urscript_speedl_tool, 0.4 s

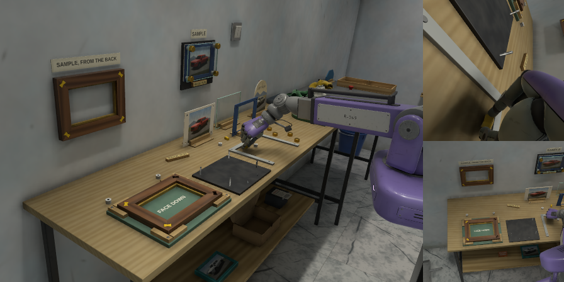R 182 556 1371, -26 88 39, -79 4 -61, 0, tips 15 32 122, 16 63 122, 7 32 73, -8 29 67, -17 31 59. Base. Camera 578, 2 37 93, 100 -6 0

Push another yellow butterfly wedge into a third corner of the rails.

speedl(in_tool([0.006, -0.006, 0.011, -0.24, -0.43, -0.33]), a=5)
rq_move(255)
set_thumb([0.000, 0.000, 0.000])
set_index([0.000, 0.000, 0.000])
set_middle([0.000, 0.000, 0.000])
set_ring([0.000, 0.000, 0.000])
set_little([0.000, 0.000, 0.000])
set_base([0.000, 0.000, 0.000])
